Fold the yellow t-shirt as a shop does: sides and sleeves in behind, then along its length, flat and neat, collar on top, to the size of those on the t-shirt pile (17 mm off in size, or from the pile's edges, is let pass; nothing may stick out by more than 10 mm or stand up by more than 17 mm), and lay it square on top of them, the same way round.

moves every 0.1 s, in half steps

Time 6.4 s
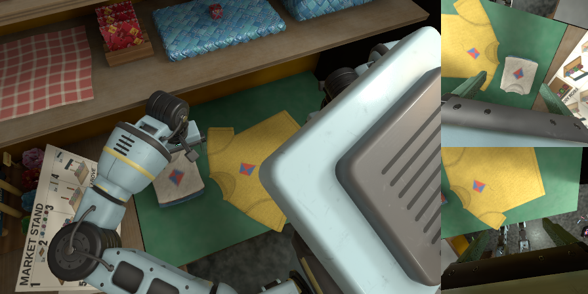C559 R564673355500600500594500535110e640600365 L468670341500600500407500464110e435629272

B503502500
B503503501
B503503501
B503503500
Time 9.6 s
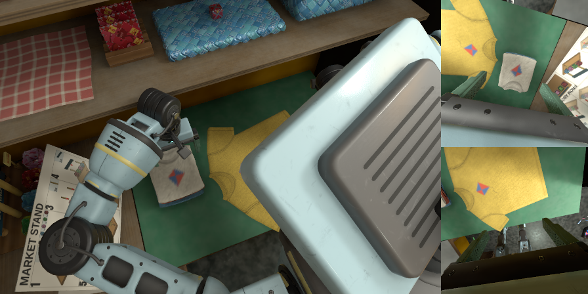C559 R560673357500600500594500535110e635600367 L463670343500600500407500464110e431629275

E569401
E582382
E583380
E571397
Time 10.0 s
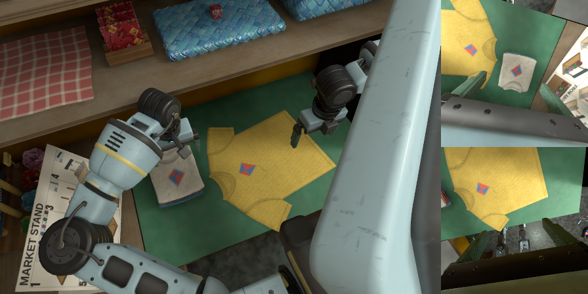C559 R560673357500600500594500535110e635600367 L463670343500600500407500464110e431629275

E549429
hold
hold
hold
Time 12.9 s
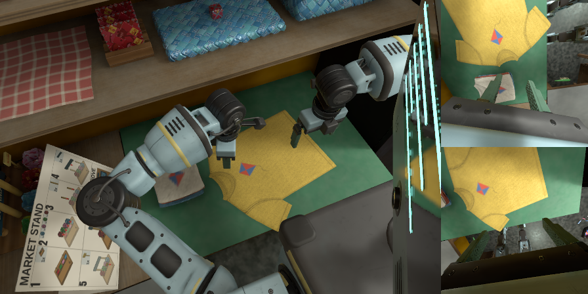C559 R560673357500600500594500535110e635600367 L499674344500600500499500400050e441630294

L511502501500490500500
hold
hold
hold
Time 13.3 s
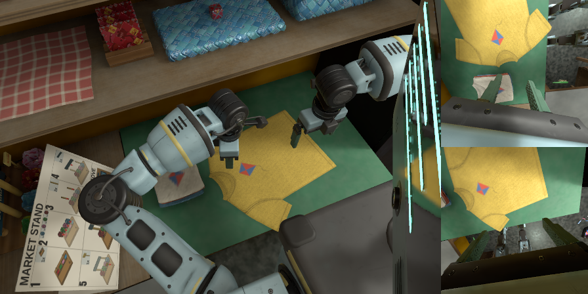C559 R559673357500600500594500535110e635600367 L500675344500600500501500400050e442630295

R500506500e500512506 L500506500
R500520500497500499500e500544521 L500520500497500499500e495528510
R501536502e499574538 L500536500e491556519
R499546503497500499500e497590545 L501546502497500499500e487572525
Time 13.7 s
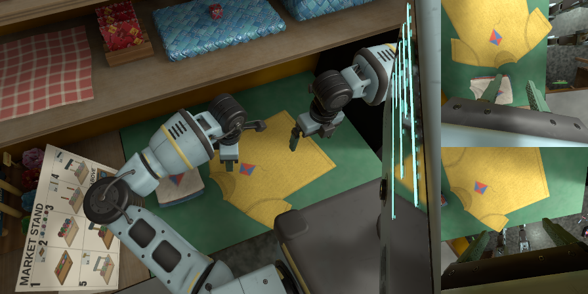C559 R559679357501600498594500535110e635609372 L500681344501600498501498400050e441636297

R501550502e497594543 L500552500e487578525
R500552500500500500500e497594537 L500552500500500500500e488576523
R499544498e495582531 L499542498e492568521
R500536500e495570525 L500534500e494560521
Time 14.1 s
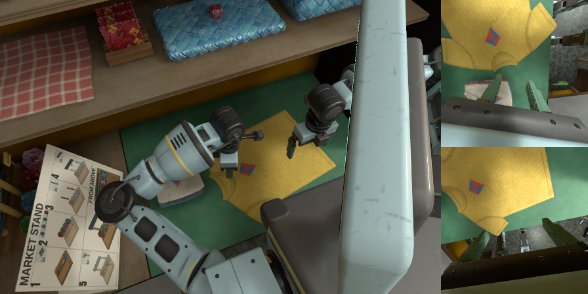C559 R559690357501600497594500535110e634630380 L500692344501600498501498400050e438653302

R500536500e494566521 L500536500e495558518
R500538500502500499500e493566519 L502538499e497558518
R500536500e493564517 L500536500e497556516
R500536500e494564514 L500536500503500501500e498556515
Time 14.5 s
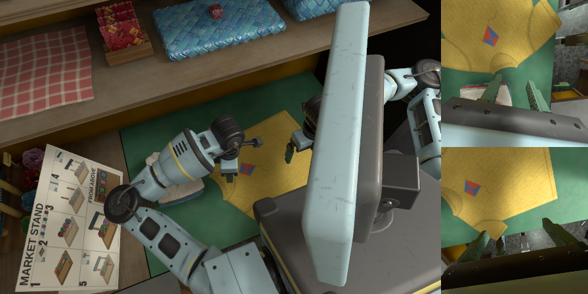C559 R559698357501600498594500535110e633644384 L500700344501600498501498400050e437666305

R500534500e493562513 L500532500e498552513
R500534500503500501500e493560513 L500534500e500552513
R500538500e493566511 L500538500e500556513
R500538500e491568511 L500538500e502556512
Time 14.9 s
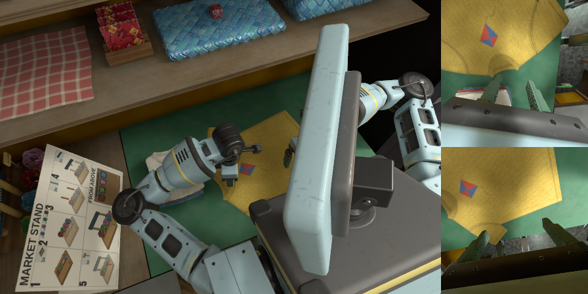C559 R559706357500600499593500535110e631658387 L500708344501600499501499400050e437678308

R500534500e490564509 L500532500e502552512
R500524500502500499500e490554507 L500522500503500501500e504544511
Re491538505 L500510500e502526508
Le501510504
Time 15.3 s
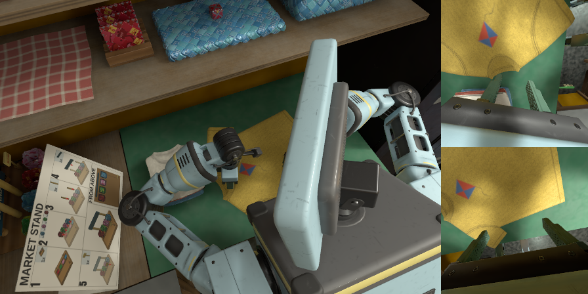C559 R559710357500600500594500535110e629670389 L500712344500600500501500400050e437687310

hold
hold
hold
E491503
E468510
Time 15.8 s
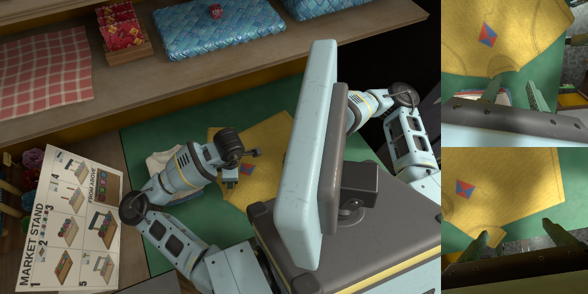C559 R559710357500600500594500535110e629670389 L500712344500600500501500400050e438687310

E435519
E402529
E377536
E364540
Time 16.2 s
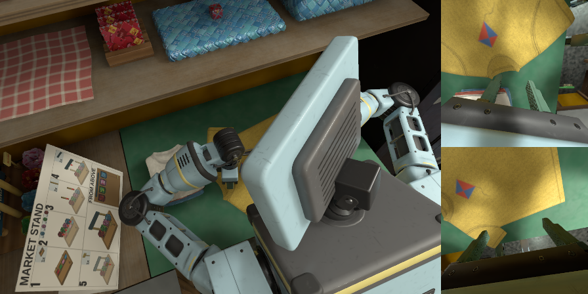C559 R559710357500600499594500535110e629671389 L500712344500600500501500400050e438687310

E364540
E378536
E404528
E439518
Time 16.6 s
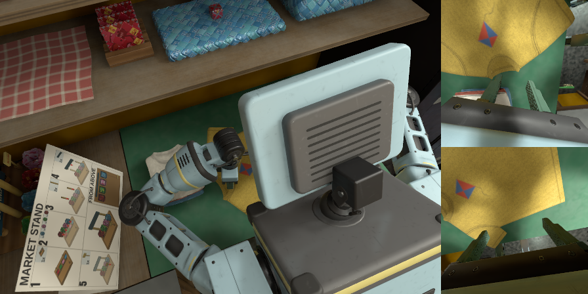C559 R559710357500600499594500535110e629671389 L500712344500600500501500400050e438688310

hold
hold
hold
hold
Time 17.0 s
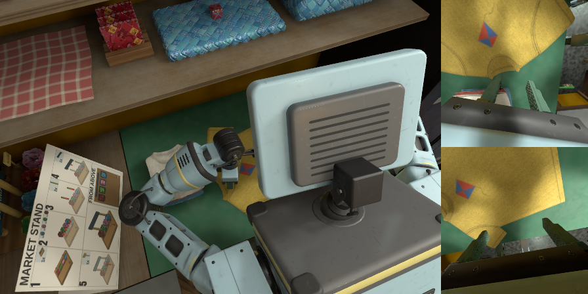C559 R559710357500600499594500535110e629671389 L500712344500600500501500400050e438688310

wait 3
R502500500 L502500500 B500501500
R506500501 L505500503 B500503500
R509500504 L509500504 B500505500
R511502505 L513500505 B500506500
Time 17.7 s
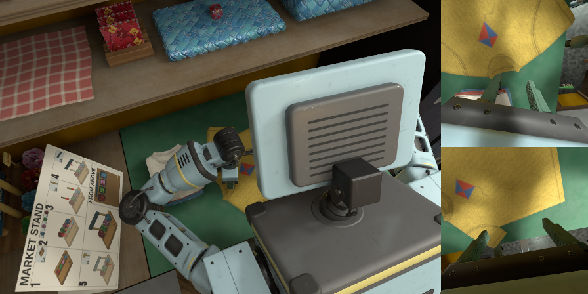C559 R560710357500600499593500536110e629671388 L500712344500600500502500400050e437688311

R515502506 L517500506 B500508500
R521500507 L519500507 B500511500
R523498508 L521500507 B500512500
R523500508 L523500508 B500513500
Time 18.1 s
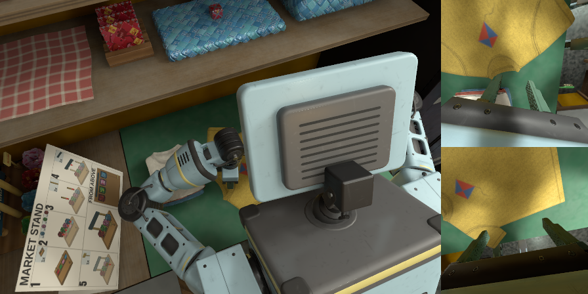C559 R560710357500600499593500536110e630671386 L501712344500600500501500400050e436688313

R526500511 L526500511 B500514500
R528500511 L528502511 B500515500
R529500509 L528502511 B500516500
R529500509 L528500511 B500516500
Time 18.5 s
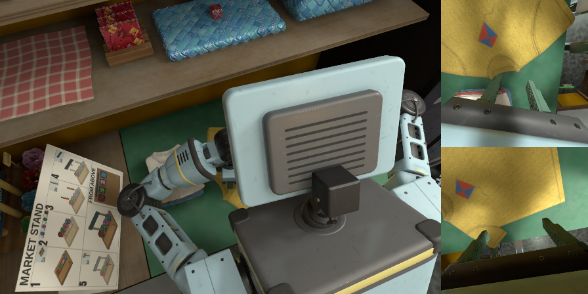C559 R560710357500600499594500535110e632672382 L500712344500600500501500400050e435687316

R528500511 L528500511 B500515500
R528500511 L528500511 B500515500
R528500511 L528500511 B500515500
R525500508 L525500508 B500513500
